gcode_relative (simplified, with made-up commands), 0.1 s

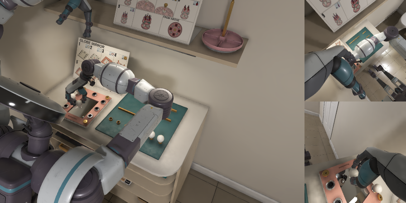R 554 245 114, 0 -1 -100, -58 81 0, 30, tips 21 31 153, 35 83 155, 8 81 154. L 574 154 588, -68 0 -74, -71 27 65, 119, tips 21 14 152, 30 -130 154, 6 -130 154. Base. Camera -89 -512 1017, 65 28 -70, 42 -91 3

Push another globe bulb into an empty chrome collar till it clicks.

T1 G91 G1 X-2.4 Y20.6 Z-0.6 A0.1 B-0.1 C-0.2 S15.9
